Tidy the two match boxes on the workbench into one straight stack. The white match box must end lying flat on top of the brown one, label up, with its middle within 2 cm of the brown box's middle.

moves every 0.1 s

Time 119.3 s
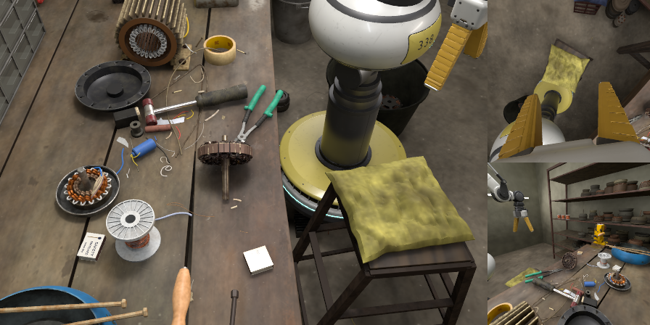C550 R592646426500600500429500430111e585516507

hold
R495500499
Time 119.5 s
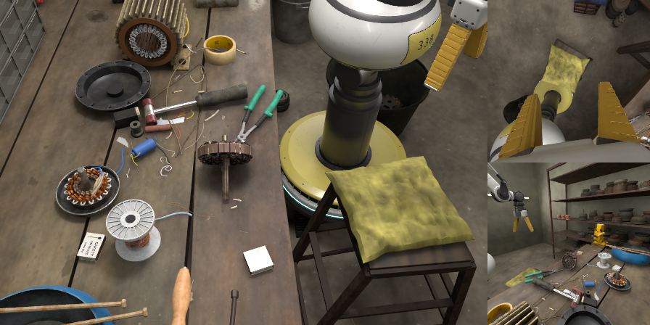C550 R592646426500600500429500430111e585516507

R487500496499501499500
R473500491498504498500
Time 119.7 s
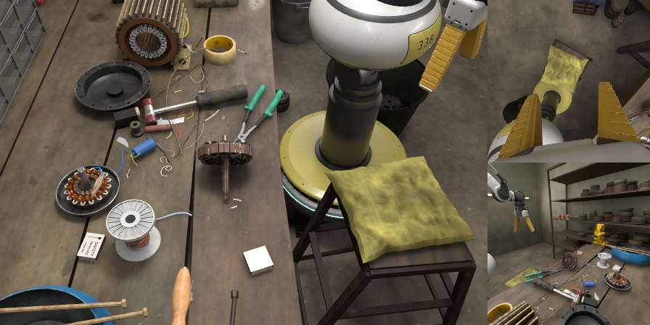C550 R588646425501600499428500431111e585516507

R459500487498506498500
R449500484497507498500
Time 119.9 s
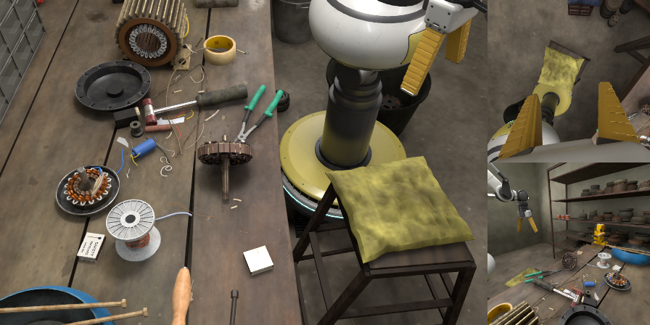C550 R579646421503600498425501434111e583516505

R446500483496508498500
R446500484495509498500
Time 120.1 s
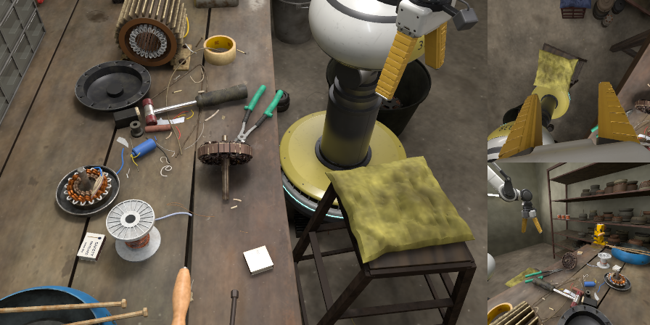C550 R568646418505600494421501439111e581517503

R446501483495509498500
R445501482495510498500
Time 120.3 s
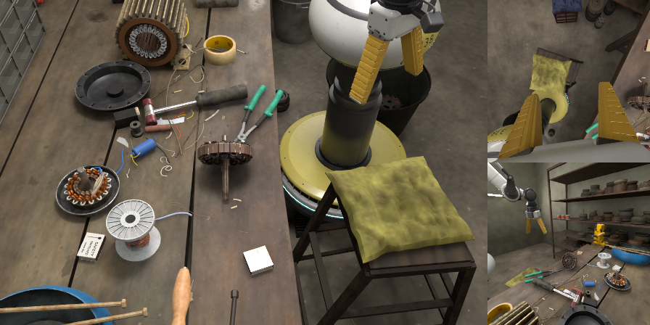C550 R557646414507599491417501444111e578517500

R444500482495511498500
R443500483494511498500
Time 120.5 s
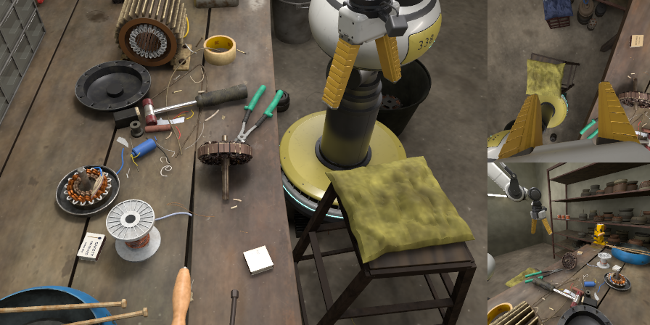C550 R545646410509599487413501451111e574519497

R444500483493511498500
R444501482493511498500
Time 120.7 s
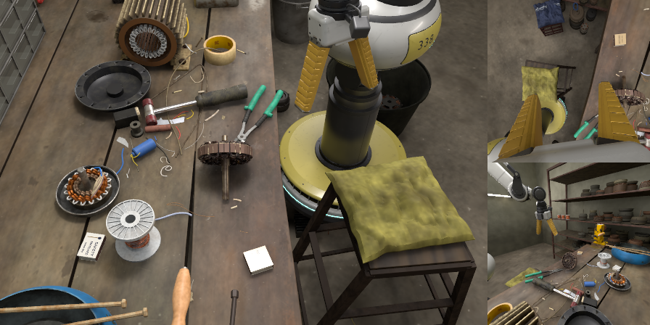C550 R533646407510598481409501458111e569520494

R445501482493512499500
R444501482493513499500
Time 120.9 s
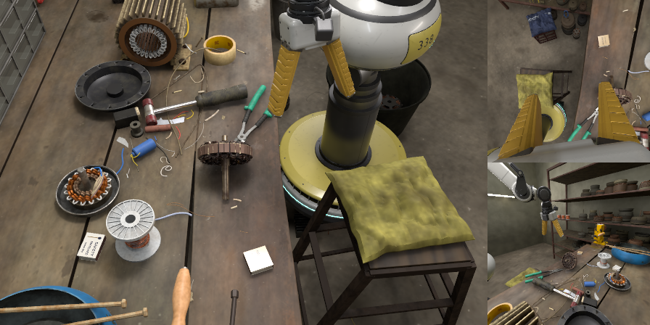C550 R522647403510597476406501466111e564522491

R445500482493513499500
R445500482493512499500
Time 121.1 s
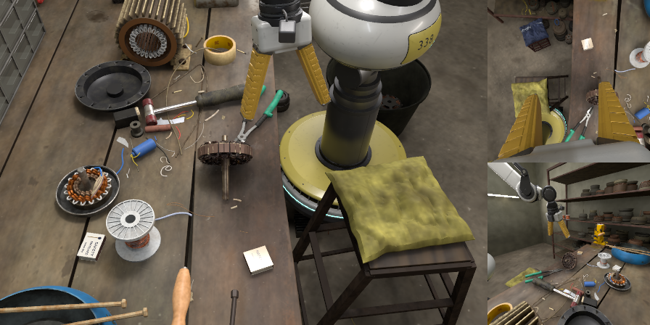C550 R510647399509595470403501474111e559525488

R445501482492512499500
R444502483492512500500
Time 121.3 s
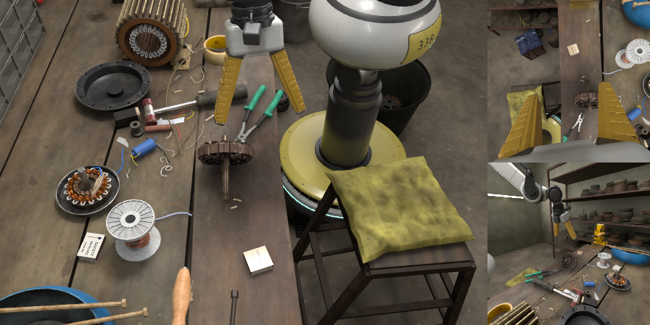C550 R499647395507593464402501483111e554527486

R444501483492512500500
R446501483492512500500
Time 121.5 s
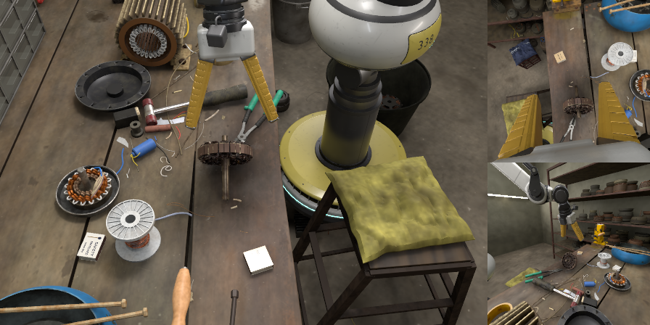C550 R487647391505591459400501491111e548531484

R446501482492512501500
R445502482493512501500
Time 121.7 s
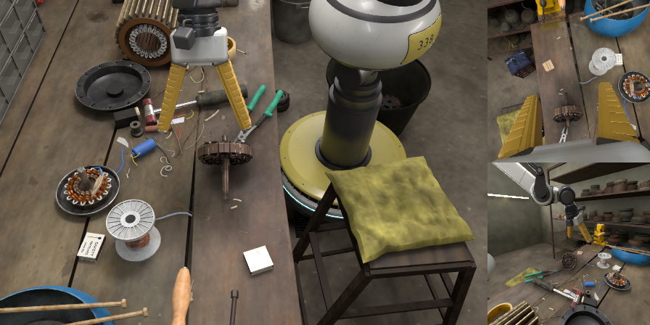C550 R476647388501589454400501499111e543535482

R445502482493511501500
R445502483493511502500
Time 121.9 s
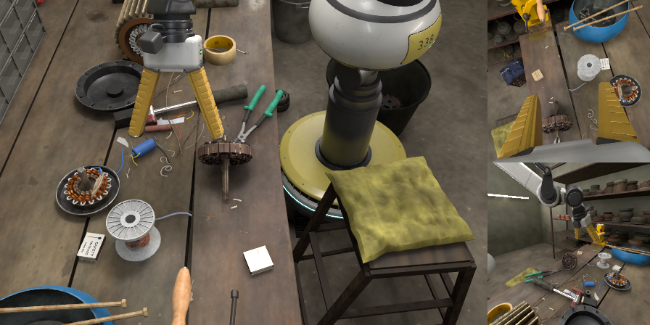C550 R464648384498587450400501507111e537539480

R445502482493511502500
R444503482494510502500
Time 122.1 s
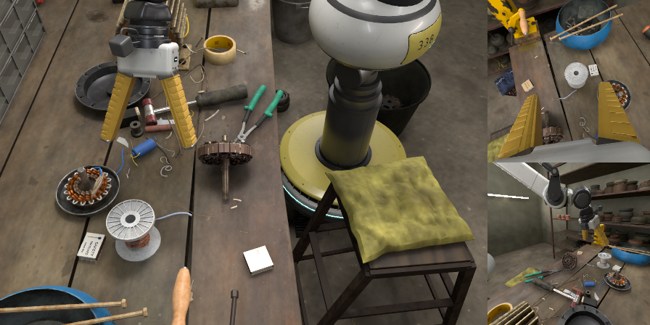C550 R452648380493585447401501514111e532544478

R444503482494509502500
R445503482494509502500
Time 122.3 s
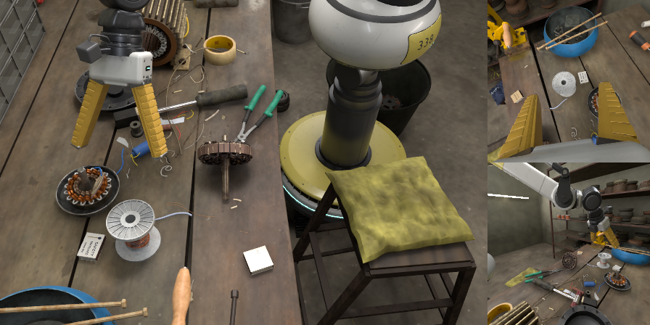C550 R441649376489582444402501520111e527551476

R445504482494509502500
R446506482496507502500
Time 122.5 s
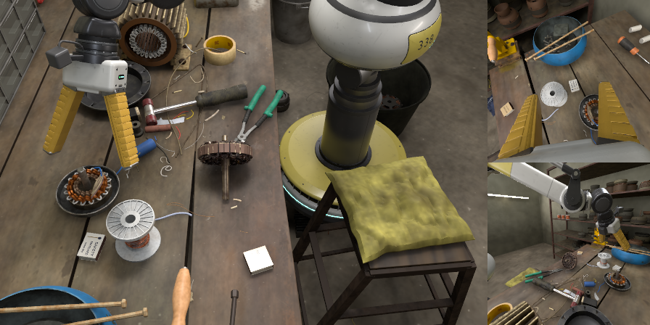C550 R429650373485581442403501526111e522558474

R445507482497505502500
R454506485498503502500
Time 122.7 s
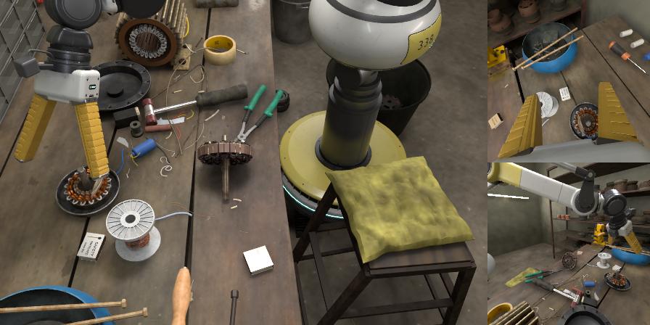C550 R418651369484580442404501528111e516569471

R464506488
R478504492
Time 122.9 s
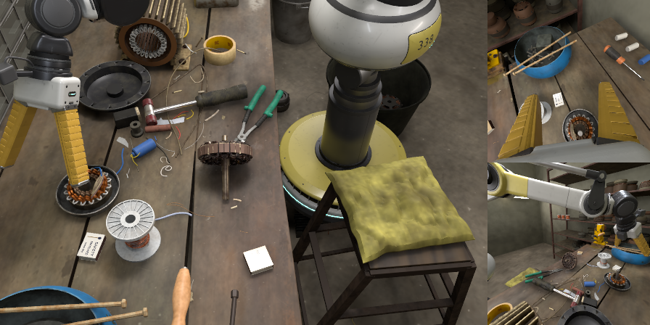C550 R412652367483580442404501529111e512580470

R489502495
R496501497
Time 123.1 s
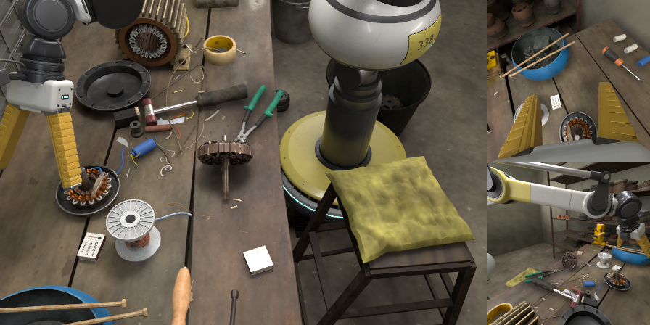C550 R410653366482579442404500529111e511586469

hold
hold
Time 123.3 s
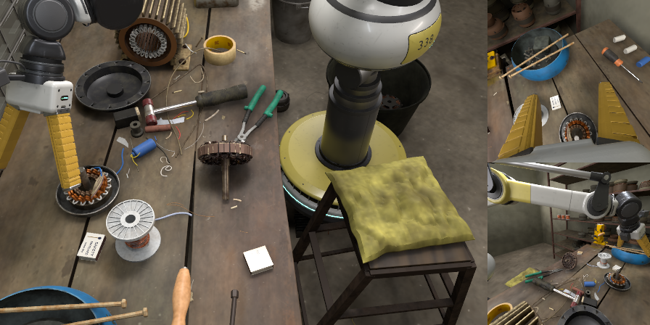C550 R410653366482579442404500529111e510586469

hold
hold
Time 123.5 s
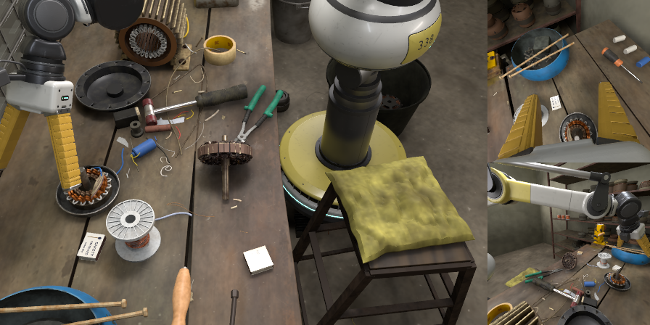C550 R410653366482579441404500529111e510586469

R500502500
R500508500e500507500
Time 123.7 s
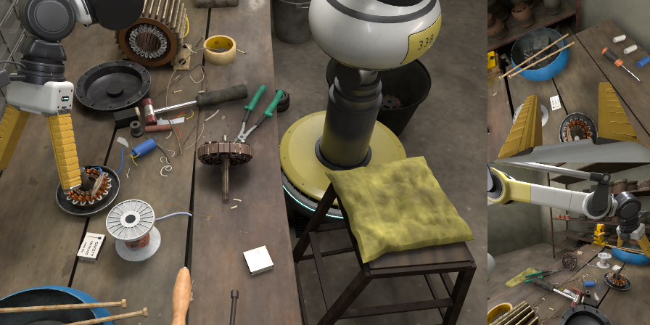C550 R410653366482579441404500529111e510586469

R500517500e501515500
R500524500e500520500
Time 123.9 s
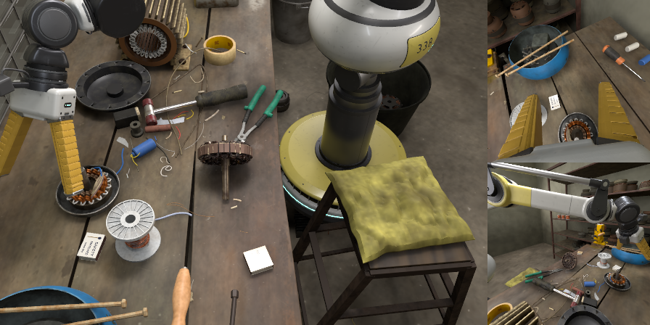C550 R410658366482579441404500529111e510589469

R500522500e500519500
R500517500e500517500
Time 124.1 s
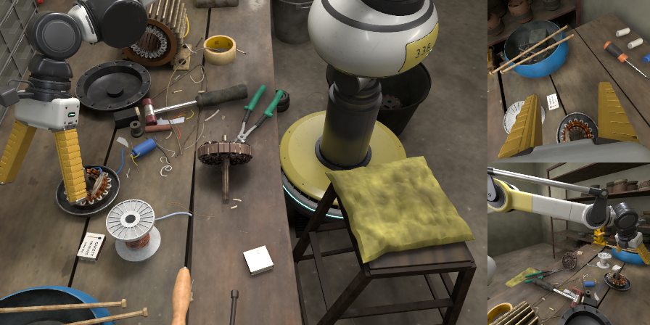C550 R410662366482579441404500529111e510593469

R500515500e500516500
R500515500e501516500
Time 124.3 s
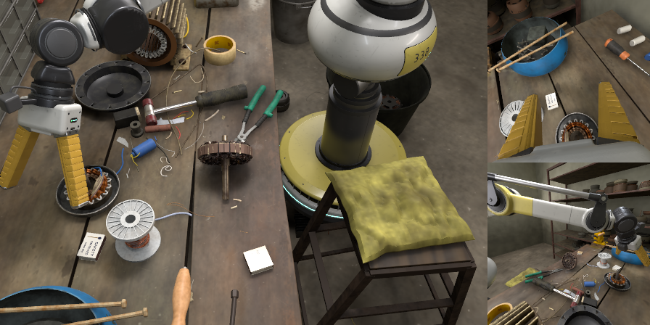C550 R410666366482579441404500529111e510597469

R500516500e501516501
R501515500e500515501
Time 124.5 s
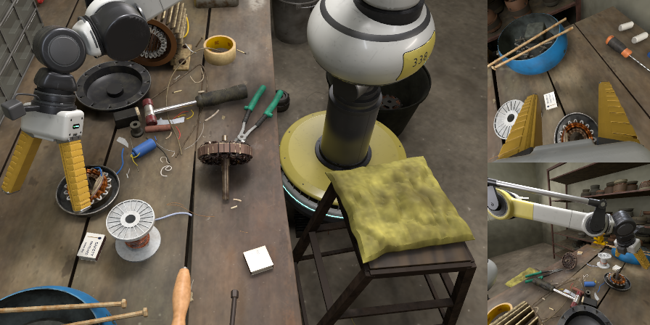C550 R410669366482579441404500529111e510600469

R500517500e500517501
R500518500e500518500
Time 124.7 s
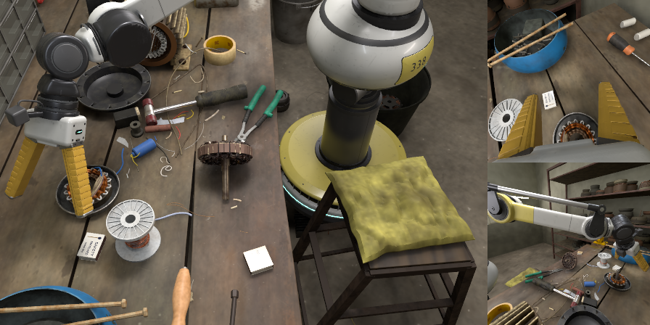C550 R410673366482579441404500529111e510603469

R500517500e500517500
R500511500e501515500
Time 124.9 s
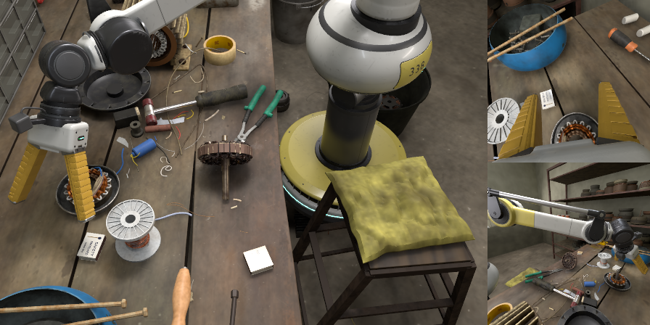C550 R410676366482579441404500529111e510607469

Re501509501
hold
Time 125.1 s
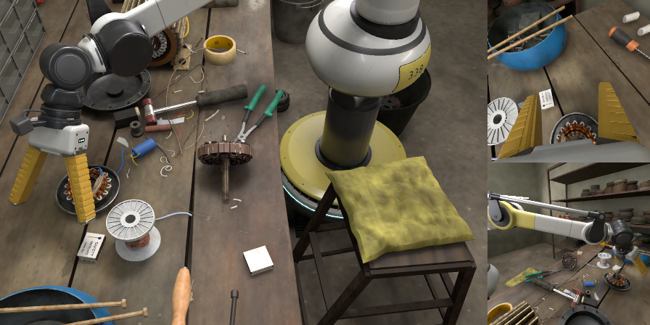C550 R410676366482579441404500529111e510609469

hold
hold
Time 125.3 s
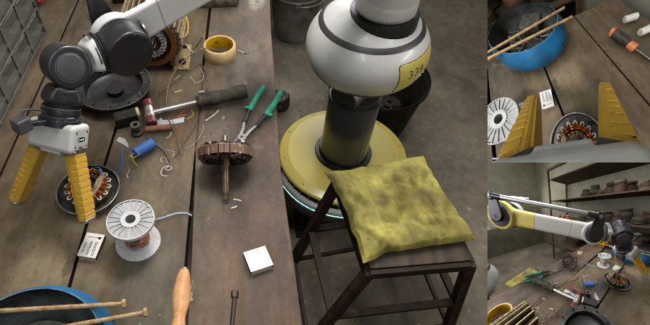C550 R410676366482579441404500529111e510609469

hold
R505506496
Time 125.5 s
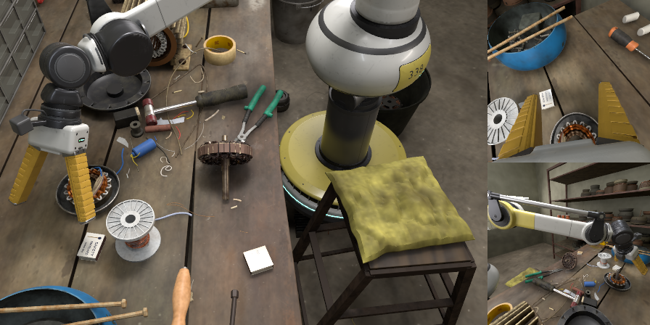C550 R410676366482579441404500529111e510609469

R510512491
R513519487501500500500
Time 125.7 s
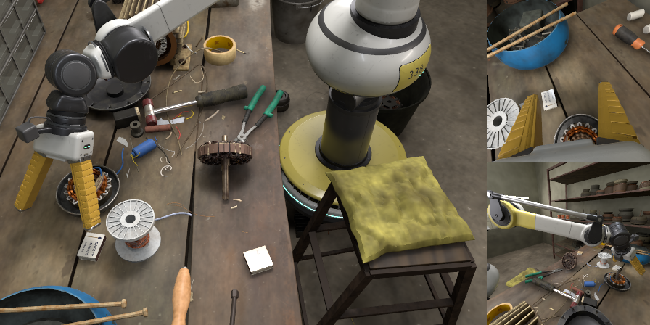C550 R412680364482579441404500529111e511609468

R513522487
R510522489501500499500
